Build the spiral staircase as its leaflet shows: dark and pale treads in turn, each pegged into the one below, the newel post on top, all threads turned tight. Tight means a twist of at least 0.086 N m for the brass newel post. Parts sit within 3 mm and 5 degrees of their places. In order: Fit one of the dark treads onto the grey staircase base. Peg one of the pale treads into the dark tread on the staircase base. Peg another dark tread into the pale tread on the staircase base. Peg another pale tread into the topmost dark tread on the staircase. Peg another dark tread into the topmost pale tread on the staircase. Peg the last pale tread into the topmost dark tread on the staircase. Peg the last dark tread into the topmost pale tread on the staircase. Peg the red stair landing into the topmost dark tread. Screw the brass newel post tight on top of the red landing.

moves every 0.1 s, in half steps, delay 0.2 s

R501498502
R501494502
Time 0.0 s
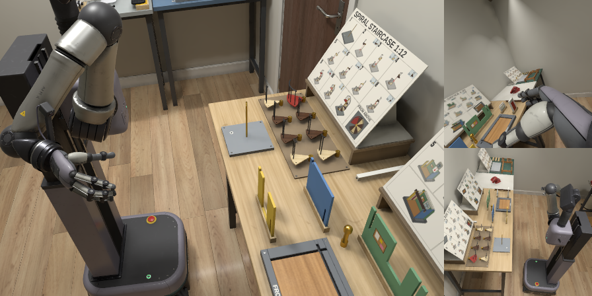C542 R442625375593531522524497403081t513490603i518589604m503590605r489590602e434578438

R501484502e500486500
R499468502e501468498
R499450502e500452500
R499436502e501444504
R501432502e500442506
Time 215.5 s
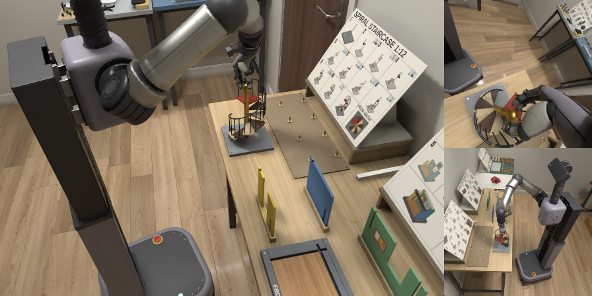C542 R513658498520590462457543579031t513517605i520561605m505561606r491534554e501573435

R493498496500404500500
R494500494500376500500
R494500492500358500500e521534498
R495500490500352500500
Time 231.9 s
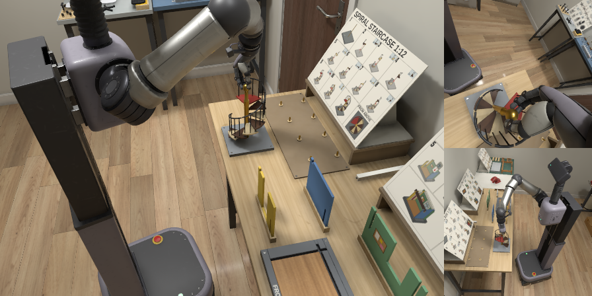C542 R513658499520591463457542580018t512522604i520553605m505553605r491537546e502574434

Rt500502500i500499500m500499500r500500499
Rt500499500i500501500m500501500r500500499
Rt500498500i500502500m500502500
Rt500497500i500504500m500503500
Rt500496500i500505500m500504500
Rt500497500i500505500m500506500r500499504
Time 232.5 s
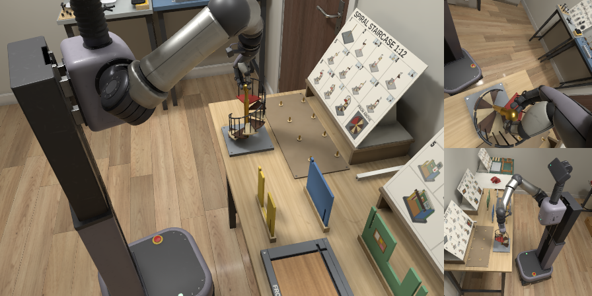C542 R513658499520591463457542580022t512520605i520554605m505555605r491537546e502574434

Rt501499500i500504500
Rr500499504
Rr500499504
R498498501500498500500r500499504
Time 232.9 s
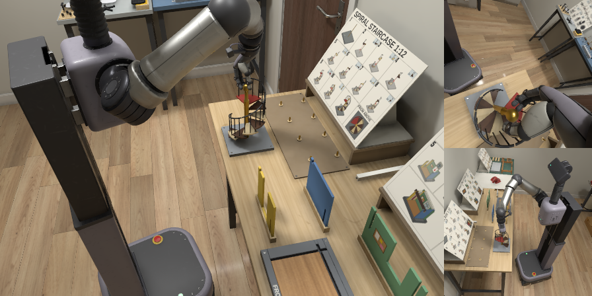C542 R513658498520591463457542580031t512517605i520560605m505561606r491535550e502574434

R496498499500480500500r500499504
R494498498500458500500
R493498496500420500500
R493498496500390500500
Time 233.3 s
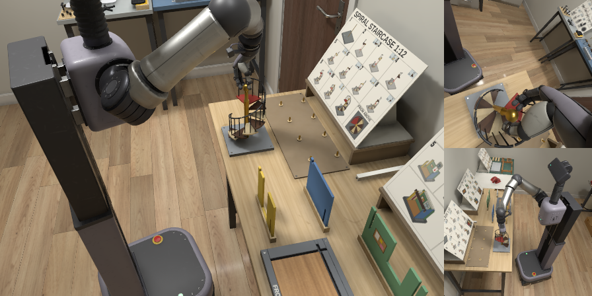C542 R513658498521591463455542579031t513517605i520561605m505562606r491534554e502574434

R494498494500366500500
R494500492500354500500
R497500491500350500500
R499500491500348500500
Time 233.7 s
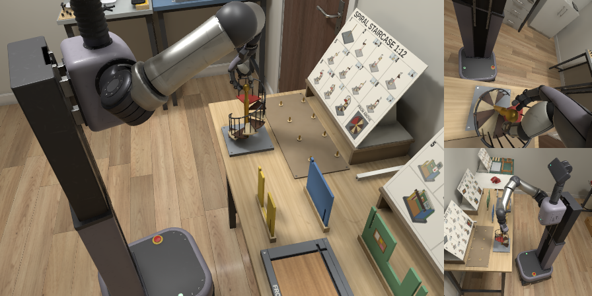C542 R512658498538591481418543539031t513517605i520561605m505562606r491534555e505579433

R500500492500348500500
R500498492498348499500
R502498492498348499500
R504498493498348499500
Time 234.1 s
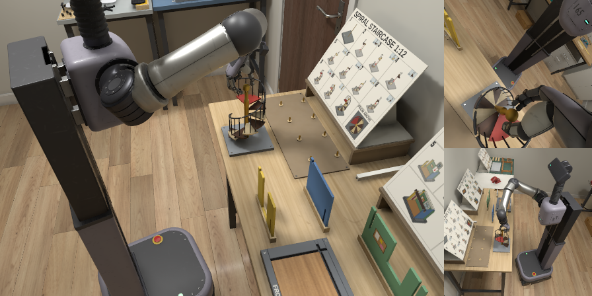C542 R512658498540591516416543467031t513517605i520561605m505562606r491534555e508584433

R506500495500348500500
R507500498500348500500
R508498500500348500500
R508498502498348499500
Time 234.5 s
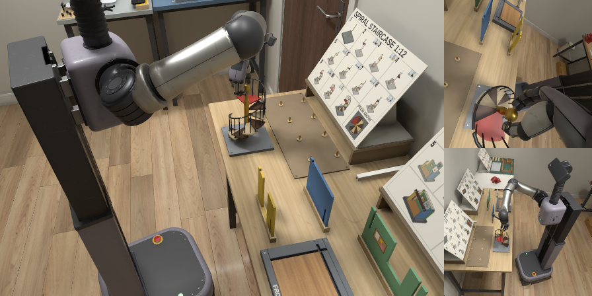C542 R513658497516590540467543416031t513517605i520561605m505562606r491534555e509586432

R508498502498348499500
R507500504498348499500
R505500506500348500500
R504500507500348500500
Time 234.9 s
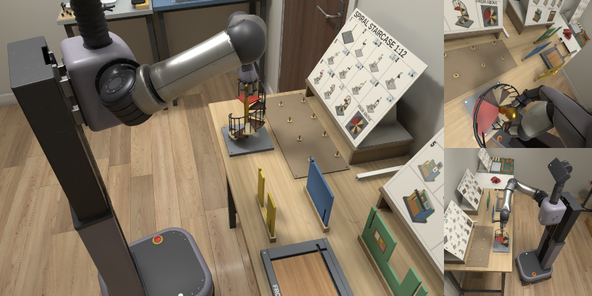C542 R513658498482591538540542419031t513517605i520561605m505562606r491534555e510587429

R501498509500348500500
R501498511498348499500
R499498510498348499500
R496500511500348500500
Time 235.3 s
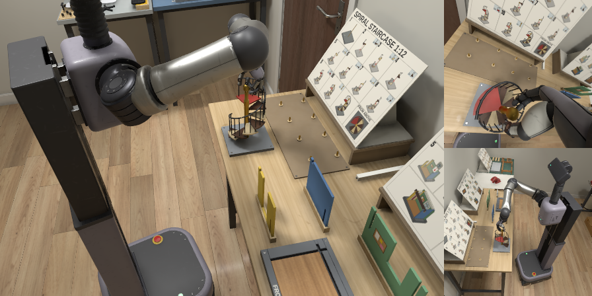C542 R513658498459590512587543474031t513517605i520561605m505562606r491534555e511589425

R495498511500348500500
R493498508500354500500
R494498506501376498500
R494500505500404500500
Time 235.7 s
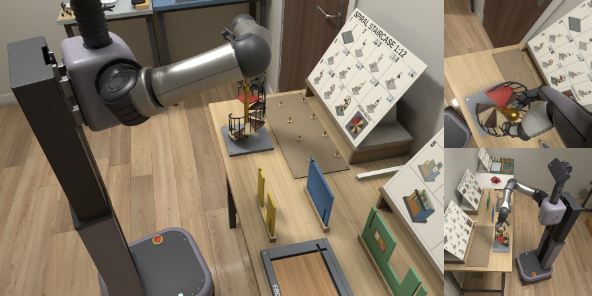C542 R513658498461590482582543538031t513517605i520561605m505562606r491534555e512592423

R495500503500440500500
hold
hold
hold
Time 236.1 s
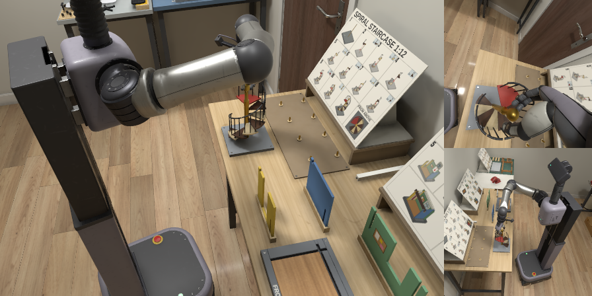C542 R513658498479590463546543578031t513517605i520561605m505562606r491534555e513595422

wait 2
Rt500505500i500496500m500494500
hold
Rt500505500i500496500m500494500
Rt500505500i500495500m500494500
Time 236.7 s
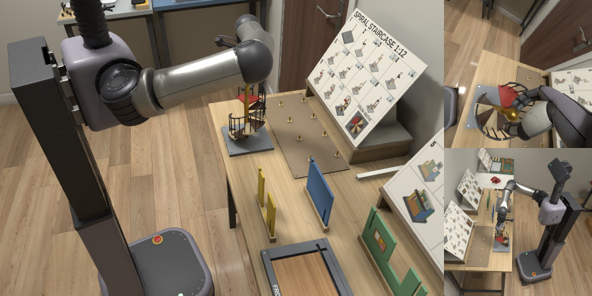C542 R513658498480590463544543579029t513519605i520560605m505560606r491534555e513595422

Rm500499499
Rt500499500i500495500
Rt500505499i499499500m500496499
Rt501509497i499498499m500493498r500500498
Rt501510497
Ri499497499r500500497
R498498501500510500500
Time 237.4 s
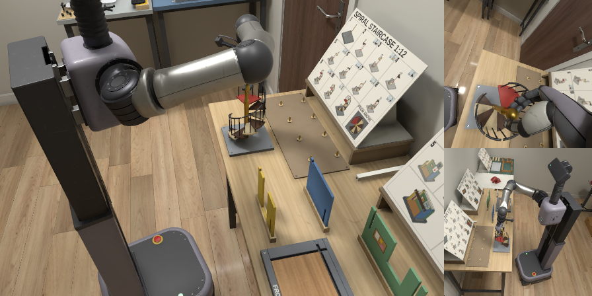C542 R513658498480590463544543579019t513523605i520555606m505555606r491534555e513595422

R500498500500528500500i500496499r500500498
R502498499500560500500i500496499r500500498
R503500497500594500500r500500498
R504498495501622498500t500510498r500500498
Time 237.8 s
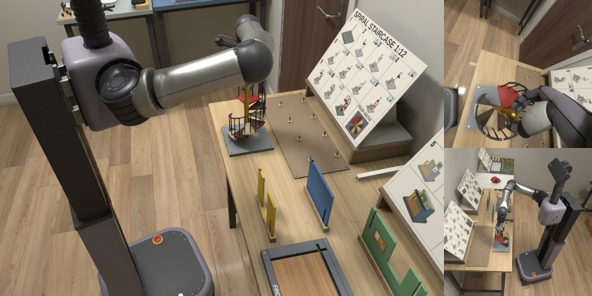C542 R513659498478590464547543577019t513523604i520555605m505555606r491534552e513595422

R502498492501638498500r500501498
R501498490501646498500m500494498r500501498
R499500489500650500500m500493498r500501498
R497500489500652500500t501511497i499495499e494486519
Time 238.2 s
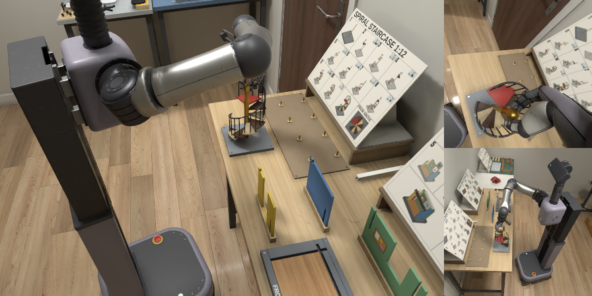C542 R513659498462591481581542540019t513524604i520554605m505555606r491534549e512591423

R495500490500652500500t501512497m499492498r500501499
R492498491499652498500
R490498493499650498500
R490498493498650499500
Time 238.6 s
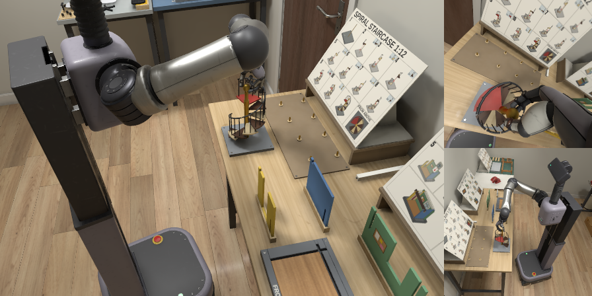C542 R514659498460590515585543468018t513524605i520554605m506555606r491536547e511588425

R487500494500650500500
R487500496500650500500
R485500500500650500500
R487498502500650500500
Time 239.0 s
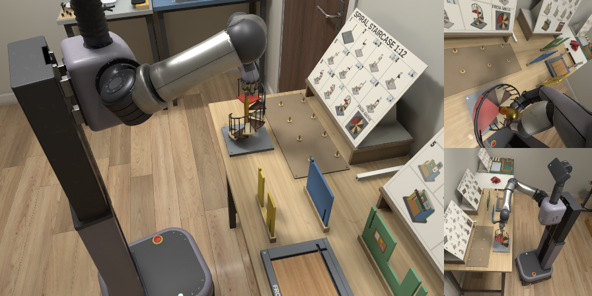C542 R513659498484591539535542416018t513524605i520554605m505555606r491536547e509587429

R486498504500650500500
R488498507500650500500
R488498507500650500500
R491500510500652500500
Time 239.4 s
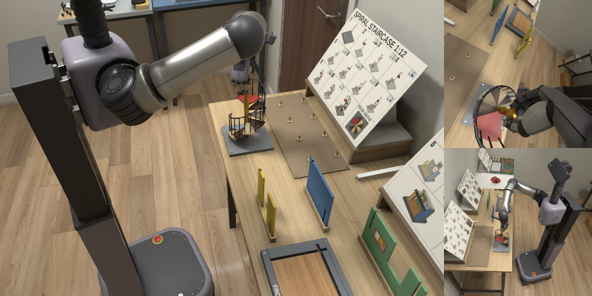C542 R513659497517591539463542417018t514523605i520554605m505554606r491536547e509586432

R491500510500652500500
R495498511500646500500t499512496m500494497
R496498511500638500500
R497498510500624500500
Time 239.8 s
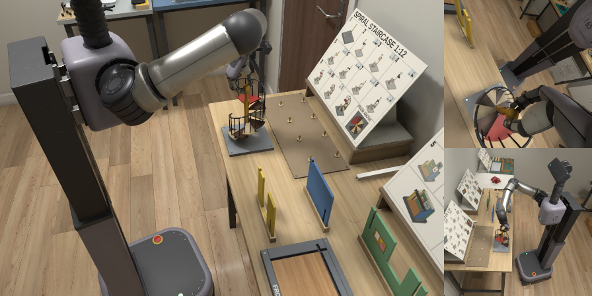C542 R513659498540591514414542470018t513523605i520554605m505554606r491536547e508584433

R499498510500608500500
R500498508500592500500
R500498508500582500500
R500498506501576498500
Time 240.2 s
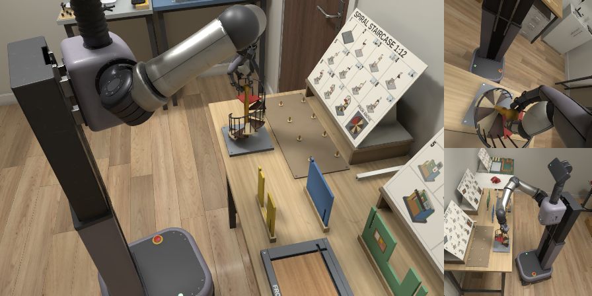C542 R512659498539591484416542533018t511523604i520553605m505554605r491536547e506581433

R500498506501574498500
R501498504501566498500t503513497i499497499
R501498504500556500500
R501498504500538500500
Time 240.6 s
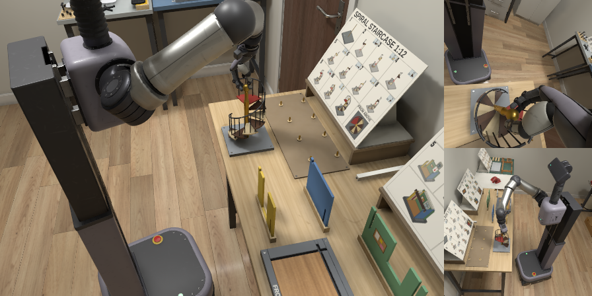C542 R513659498529590469437543565018t511523604i520553605m505554605r491536547e504577433

R499498504500522500500
hold
Rt505513497
hold
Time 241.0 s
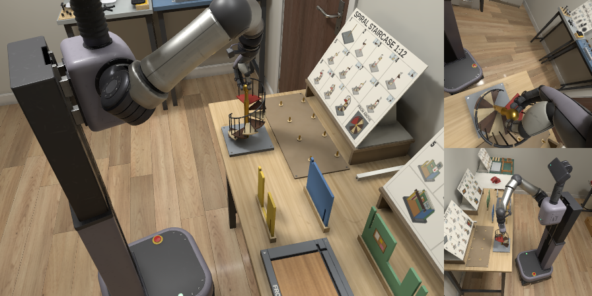C542 R513659498520591463456542579018t511523604i520553605m505554605r491536547e502575434

hold
Rt502507498i500498499m500497499
Rt499500500i500499500m500501500
Rt500499500i500502500m500502500
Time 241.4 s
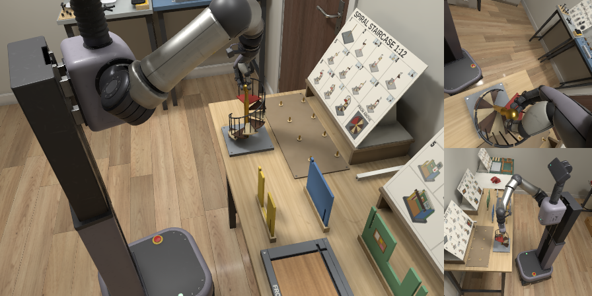C542 R513659498520591463457542580019t511522605i520553605m505554605r491536547e502575434

Rt500498500i500503500m500503500
Rt500497500i500505500m500504500
Rt501496500i500506500m500505500r500499502
Rt502497500r500499504
Rt502499500r500499504
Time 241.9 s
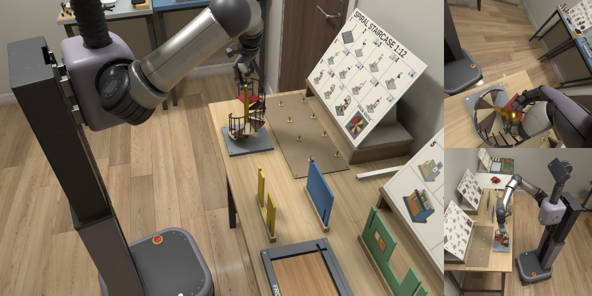C542 R513659499520591463457542580026t510519605i520557605m505558605r491536547e502575434

Rr500499505
Rr500499504
R498500499500490500500r500499503
R496500499500474500500
